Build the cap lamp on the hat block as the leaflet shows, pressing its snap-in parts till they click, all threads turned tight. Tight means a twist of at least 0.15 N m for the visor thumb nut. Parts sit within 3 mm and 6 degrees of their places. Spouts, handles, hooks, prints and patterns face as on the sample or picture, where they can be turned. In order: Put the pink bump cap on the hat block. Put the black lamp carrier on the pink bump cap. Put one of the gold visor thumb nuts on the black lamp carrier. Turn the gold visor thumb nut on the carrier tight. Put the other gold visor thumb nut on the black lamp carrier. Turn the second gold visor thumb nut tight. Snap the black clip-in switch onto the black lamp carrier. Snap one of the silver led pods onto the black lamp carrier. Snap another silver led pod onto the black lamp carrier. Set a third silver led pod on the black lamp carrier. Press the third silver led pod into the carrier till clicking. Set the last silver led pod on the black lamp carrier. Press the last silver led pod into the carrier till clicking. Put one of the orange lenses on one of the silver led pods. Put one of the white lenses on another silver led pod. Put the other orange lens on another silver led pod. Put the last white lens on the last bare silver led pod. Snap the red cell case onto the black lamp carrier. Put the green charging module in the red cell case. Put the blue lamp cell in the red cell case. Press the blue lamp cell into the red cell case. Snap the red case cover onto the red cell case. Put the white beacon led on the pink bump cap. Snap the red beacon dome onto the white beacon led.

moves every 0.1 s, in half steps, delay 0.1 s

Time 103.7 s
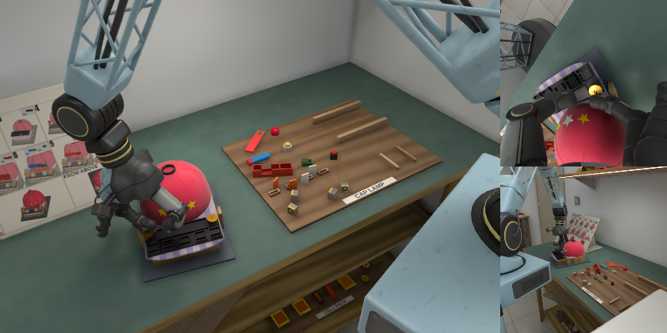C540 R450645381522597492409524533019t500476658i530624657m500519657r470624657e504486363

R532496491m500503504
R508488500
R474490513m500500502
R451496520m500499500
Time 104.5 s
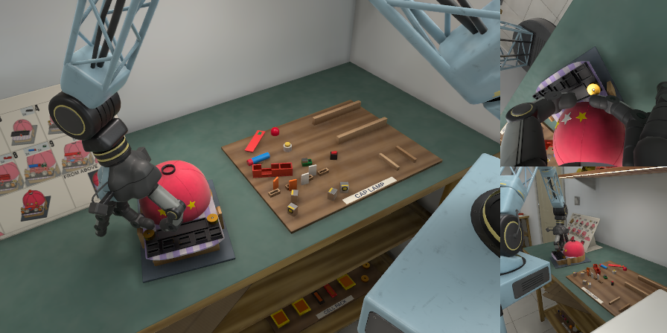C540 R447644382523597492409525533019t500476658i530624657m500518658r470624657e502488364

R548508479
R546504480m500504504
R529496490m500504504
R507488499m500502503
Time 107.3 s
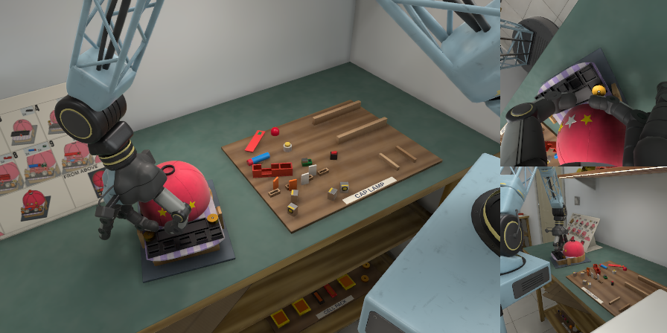C540 R451645380523597492408524531019t500476658i530624657m500519658r470624657e505485363

R520490496
R490488506
R458492516m500499500
R451504517m500498499
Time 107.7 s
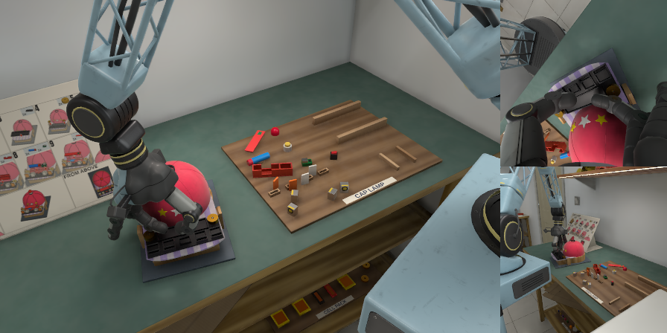C540 R453643380523597492408524531023t500477658i530624657m500523662r470624657e505485363

R465518509m500498498
R497520497e485512495
R522512489
R541506483m500503503
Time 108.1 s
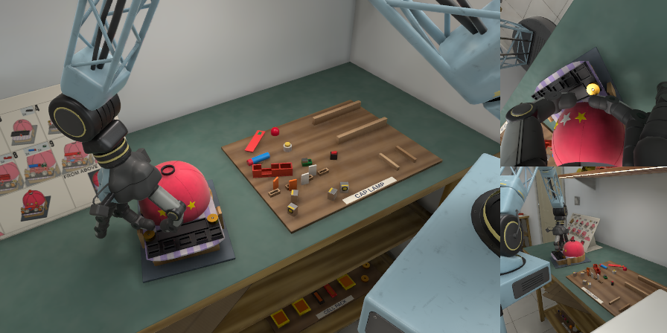C540 R448645382523597492408524531019t500476658i530624657m500519657r470624657e502487363

R549506477m500502504
R538498482
R520490493m500501503
R488486505
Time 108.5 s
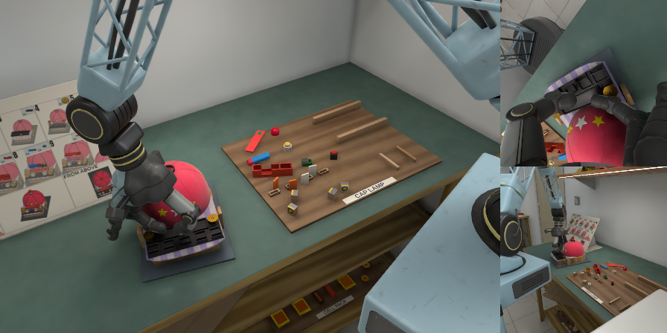C540 R455644379522597492408524532023t500476658i530624657m500523661r470624657e506483362

R458490516m500499500
R451504517m500499499
R465520509m500499498
R497520497
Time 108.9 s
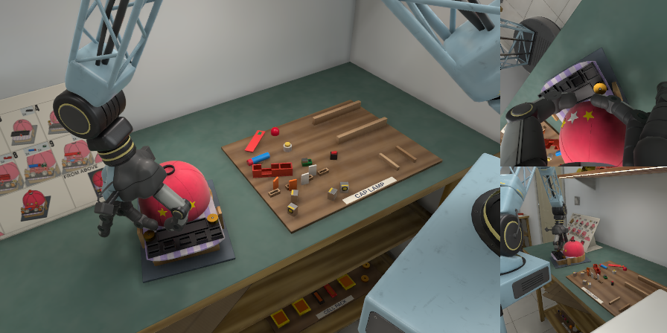C540 R448644381524597492408525531021t500476658i530624657m500521661r470624657e502488363

R522510489
R541506483m500504503
R549508483m500503504
R540502488
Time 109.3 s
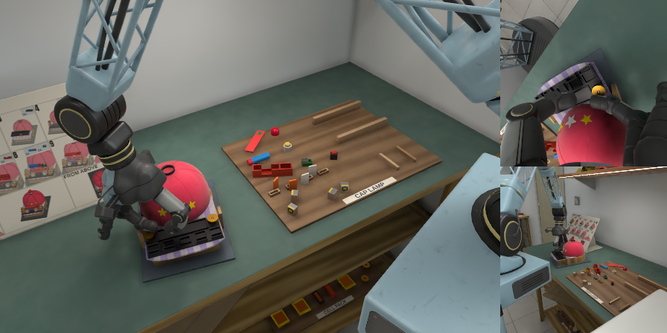C540 R451645380523597492408524531021t500476658i530624657m500520658r470624657e504485363

R520492496m500501504
R491486505
R461490516
R451504517m500498499
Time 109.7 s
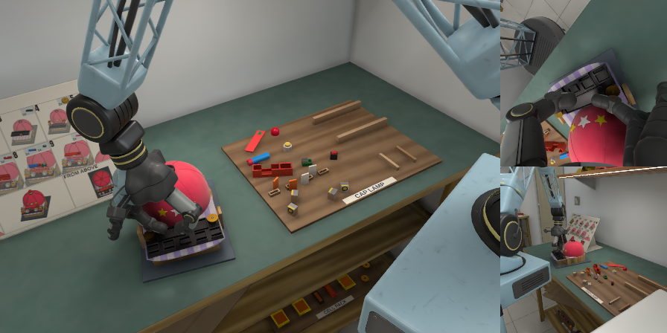C540 R453643380523597492408524531023t500476658i530624657m500523662r470624657e505485363

R464520508m500499498
R496520496m500499498
R523512487
R541508483m500504503
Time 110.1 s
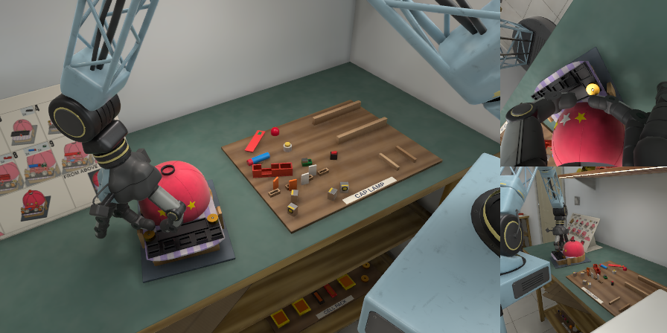C540 R447645382523597492408524531019t500476658i530624657m500519657r470624657e502487363

R551508479m500501504
R541502485
R522492494
R491488505m500499502
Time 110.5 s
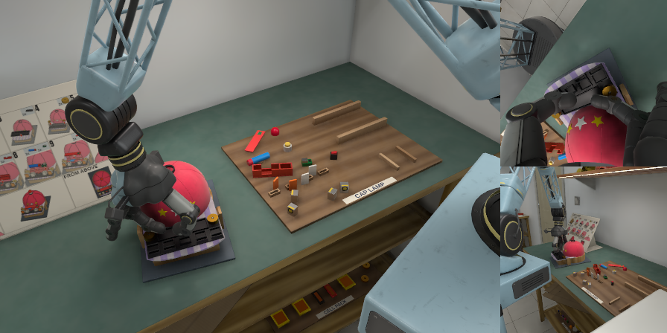C540 R454645379522597492408523531023t500476658i530624657m500523660r470624657e505484363

R461492516
R454498517m500499499
R471500510m500499498
hold
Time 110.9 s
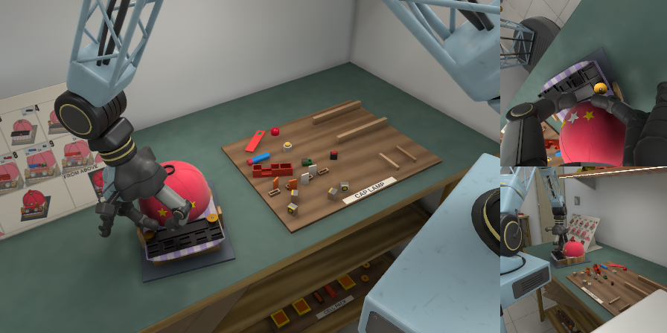C540 R448643382524597492408525531022t500476658i530624657m500522661r470624657e503487364

hold
hold
R496512498
R496520498
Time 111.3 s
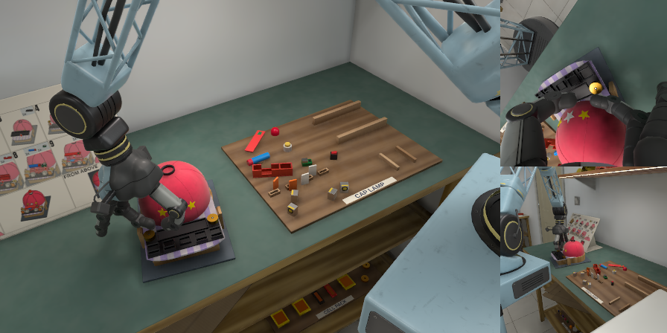C540 R448643382523597492408525531021t500476658i530624657m500521660r470624657e503487364

R510518494500498500500
R532510488
R548506482m500503504
R546506483
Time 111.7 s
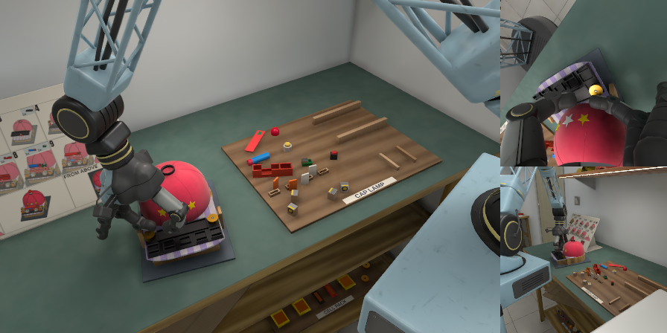C540 R450645380523597492408524530020t500476658i530624657m500520657r470624657e504485363

R529496490m500502504
R509488498499494499500
R482488500498462510500
R457494500499428523500m500498499
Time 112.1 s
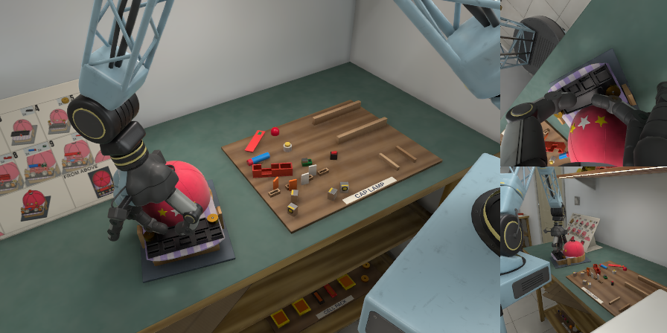C540 R454643379522597493407523527023t500476658i530624657m500523662r470624657e507483363

R446500500498404531500
R445504498500402533500
R462508499500432524500
R483510499501468513500m500500499
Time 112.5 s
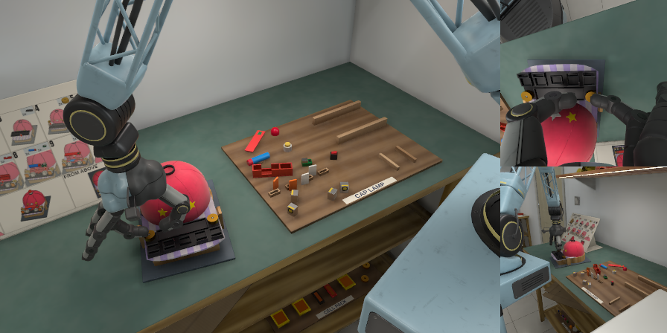C540 R444644379504600500406503465021t500476658i530624657m500521661r470624657e510481368

R494512500500490506500
R499510501
R501506501
hold
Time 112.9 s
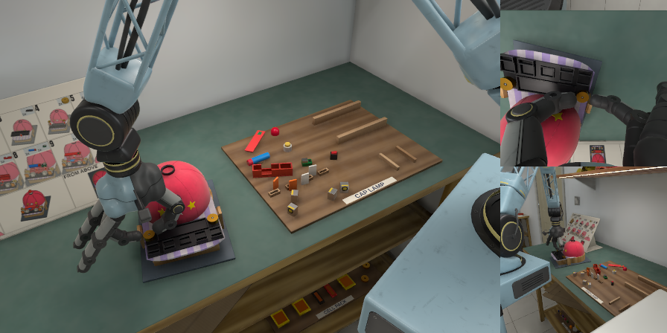C540 R442646379500600500409500458021t500476658i530624657m500521660r470624657e510482369

hold
hold
Rt500502500m500498500
Rt500505500m500495500
hold
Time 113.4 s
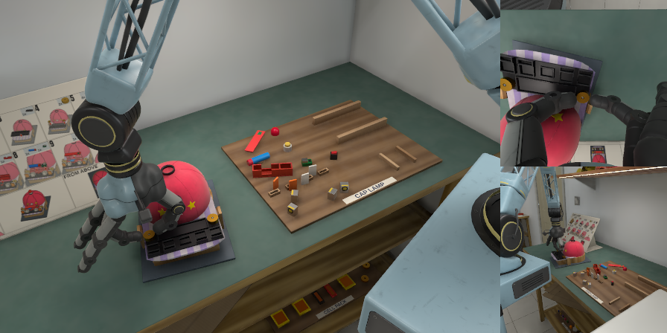C540 R442646379500600500409500458020t500477658i530624657m500520660r470624657e510482369

Rt500504500m500495500
Rt500499499m500499500
Rt500507495i500497502m500487493r500497503
Rt500516490i500494505m500475484r500493506
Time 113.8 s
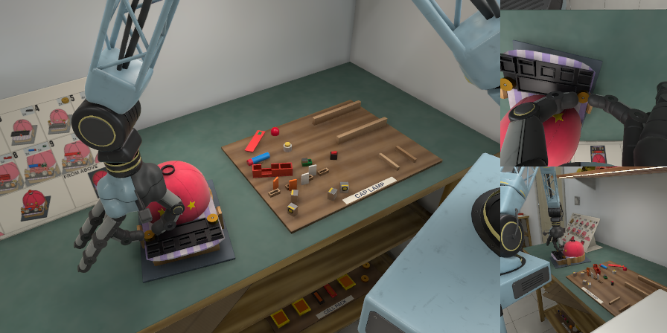C540 R442646379500600500409500458014t500479658i530623658m500517660r470624658e510482369

Rt500522485i500492506m500467475r500493506
Ri500492506r500492506
Rt500523485i500492506m500465474r500492506
Ri500492505r500492506
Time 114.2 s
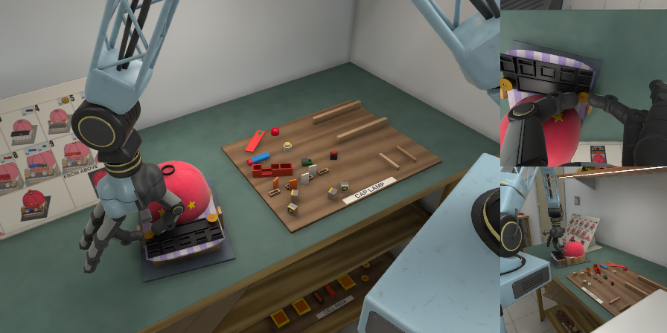C540 R442646379500600500409500458014t500480658i530614665m500517660r470614665e510482369

Ri500492505r500492505
R500500500i500492505r500492505
Ri500493504r500494504
Ri500493504r500494504
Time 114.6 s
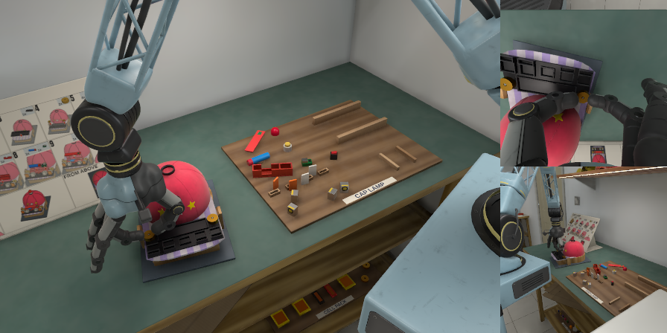C540 R442646379500600500409500458014t500480658i530604671m500517661r470605672e510482369

R500500500500502500500i500493504r500496502
R500500500500506500500i500494503r500499500
R500500500500510500500i500495503r500500499
R500500500500514500500r500498501
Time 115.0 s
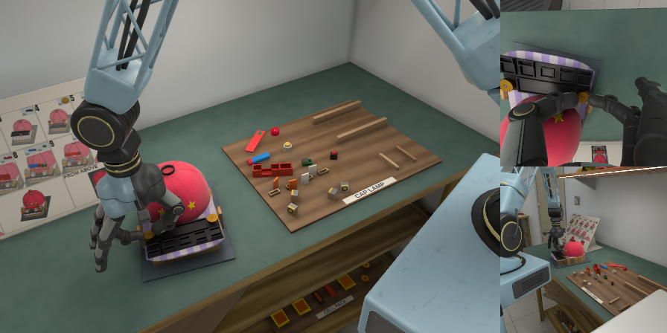C540 R442646379500600500408500461014t500480658i530597675m500517661r470601673e510482369

R500500500500524500500i500498501r500496502
R500500500500536500500r500495502
R500500500500552500500
R500500500500566500500r500497501
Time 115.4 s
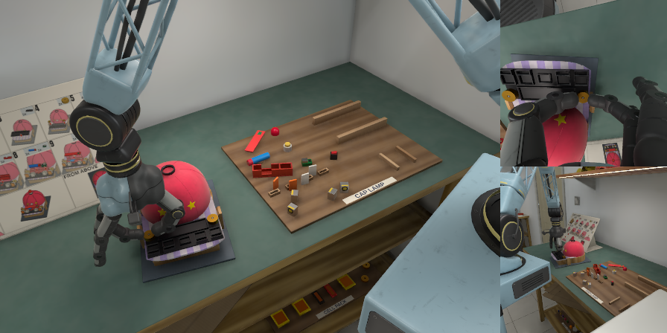C540 R442646379501600500402501479014t500480658i530595676m500517661r470597675e509482367

R500500500500578500500
R500500500500582500500
R500500500500576500500
R500500500501564501500
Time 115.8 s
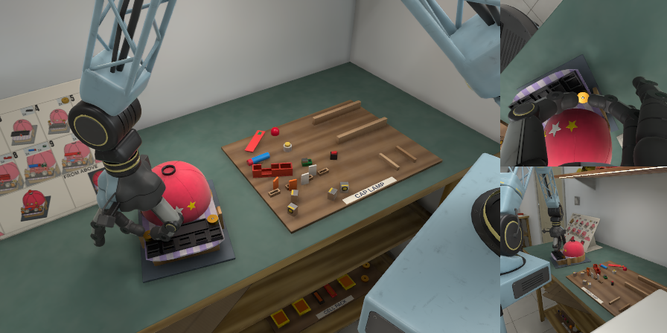C540 R442646379501600499407501538014t500480659i530595676m500517661r470595676e507482359

R500500500501540501500
hold
hold
hold
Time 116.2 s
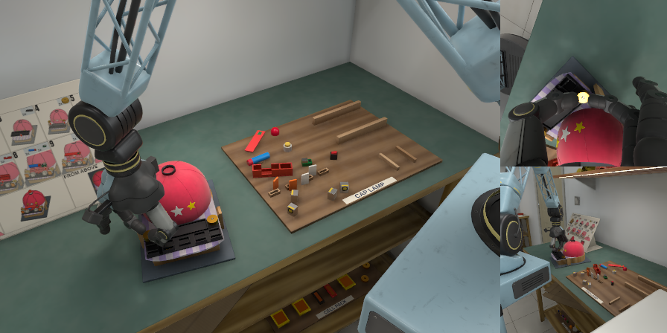C540 R442646379500600500415500553014t500480659i530595676m500517661r470595676e506482356

R503500500500510500500
R503500500500516500500
R503500500500514500500
hold
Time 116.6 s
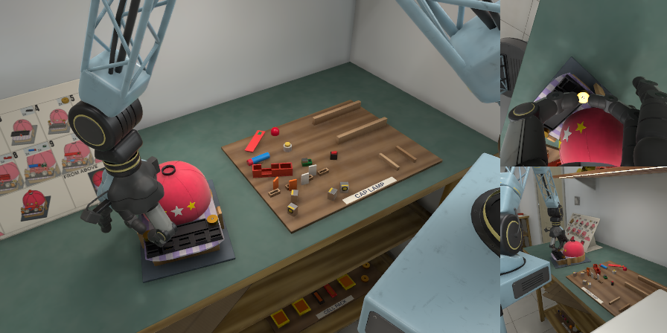C540 R442646379500600500419500558014t500480659i530595676m500517661r470595676e506482355

hold
Rt500518489m500471481
R503498500t500506497m500489495
R503494500t500499500m500499500
R501488501m500501500
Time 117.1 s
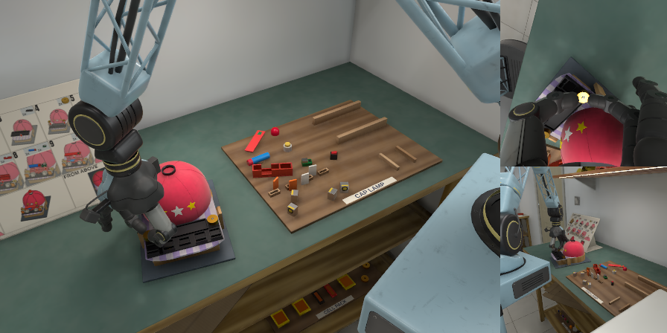C540 R442646379500600500419500559014t500480659i530595676m500517661r470595676e506482355

R501476501t500499500
R501460501500502500500t500498500i500504498m500502500r500504498
R508440503500506500500t500497500i500516492m500504500r500515492
R516424509500516500500i500520489m500503499r500517491
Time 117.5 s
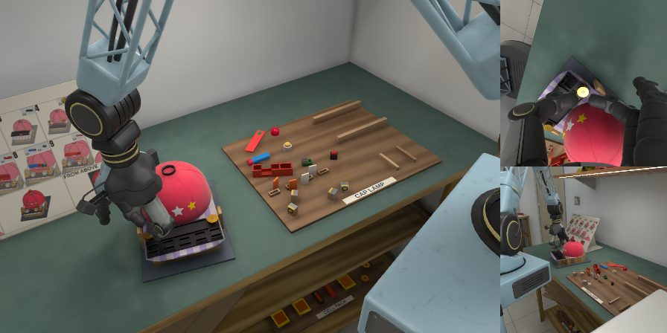C540 R443638380500600500420500560018t500478659i530601674m500519661r470600673e511477354

R536418522500534500500t500499499i500518488r500516490
R555424534500548500500i500513490r500515489
R572442545500560500500i500510492r500512491e559458477
R582460553500566500500e551466482
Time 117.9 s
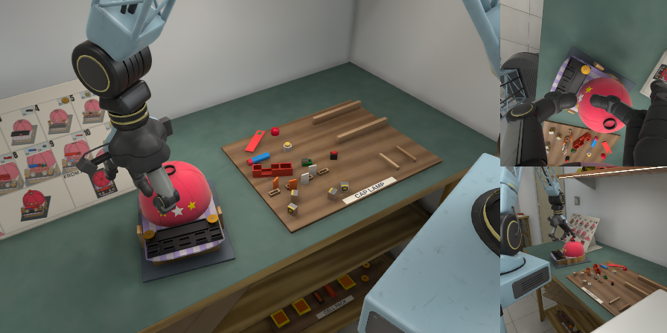C540 R452623386499600500442499582020t500477658i530621660m500521660r470621660e523468350

R587480556501568499500i500504497r500503497e542476490
R589492558501568499500r500502498
R590504559501568499500
R590508559501566499500r500501499
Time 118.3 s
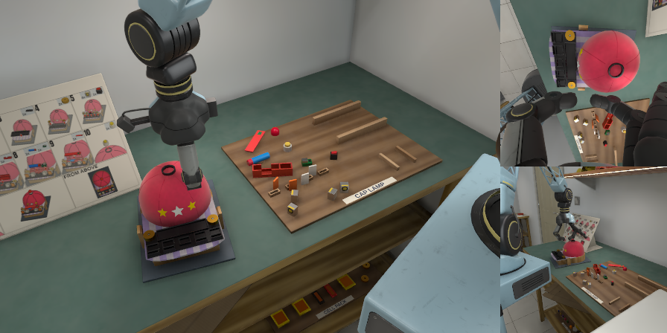C540 R470620398500600501487499599020t500477658i530624657m500521660r470624657e531463350

R590514559503566497500
R590518559503566497500
R589522558503568497500
R587526559501568499500
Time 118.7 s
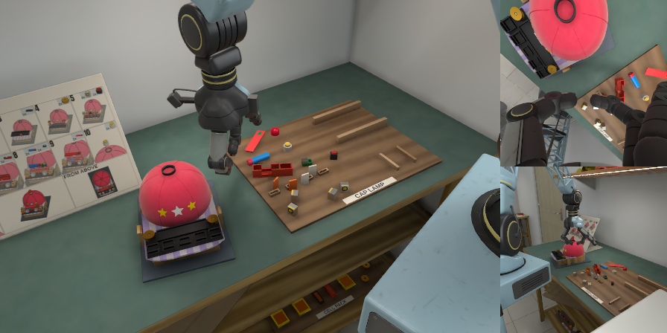C540 R488624410501600502534497594020t500477658i530624658m500521660r470625657e533463352

R587526556501566499500
R589528558503566497500
R586528557503566497500
R587528556503568497500
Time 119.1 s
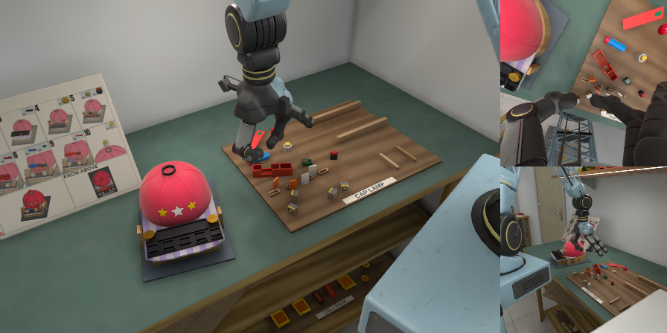C540 R506629422503600502574496568020t500477658i530624658m500521660r470625657e530465358

R589526558500568497500
R589526558500568497500
R584528559502566496500
R586530557502566496500
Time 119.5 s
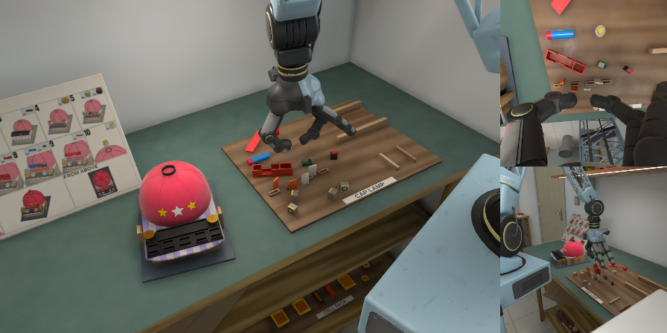C540 R524635434506600500597494525020t500477658i530624658m500521660r470625657e526470367

R586530557503562497500
R586532557501554499500
R578536551501538499500
R563540540500522497500
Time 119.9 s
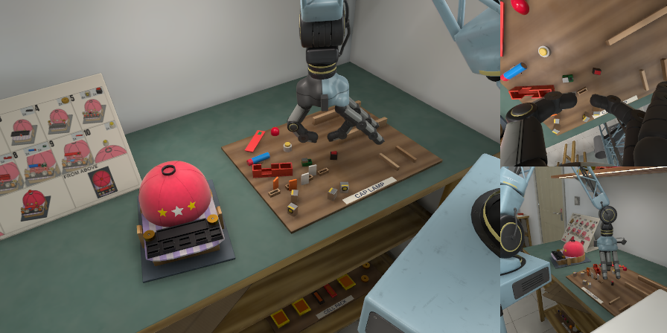C540 R541642445507600499599493488020t500477658i530624658m500521660r470625657e524477381

R540538526501510499500
R520532514
R510520505
hold
